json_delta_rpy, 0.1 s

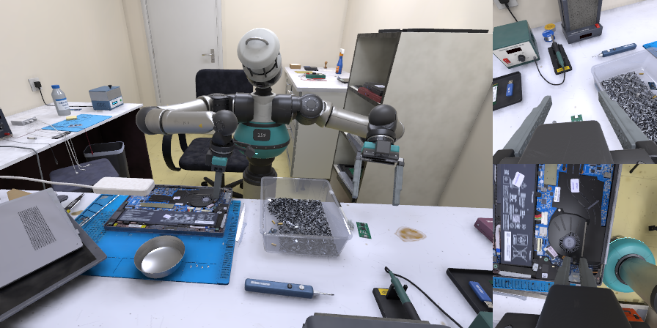R 355 -132 38, -1 -14 -99, -100 -2 1, 15. L 472 282 127, 72 -20 -66, -27 -96 0, 79. Camera 992 -1 472, -89 -6 -46, -7 100 1

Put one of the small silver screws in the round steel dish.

{"right": {"position": {"x": 0.1, "y": 0.4, "z": -0.5}}}
